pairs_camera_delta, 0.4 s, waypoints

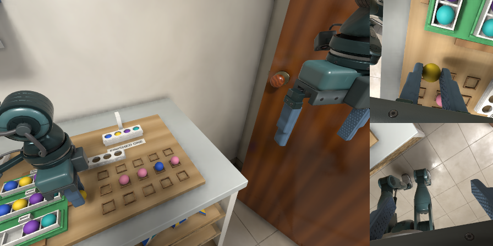R 222 20 303, 0 81 58, 99 -7 10, 110. L -235 157 390, 1 81 59, -45 -52 72, 26. Base. Camera 448, 0 -81 -58

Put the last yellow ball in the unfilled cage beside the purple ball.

R: position x=+0 y=-1 z=+1 rotation rx=+0.0 ry=+0.0 rz=+0.0 | L: position x=-90 y=+23 z=-32 rotation rx=-0.4 ry=-0.6 rz=+0.4 grip=-2 | base forward=+0 left=+0 turn_left=+0.0
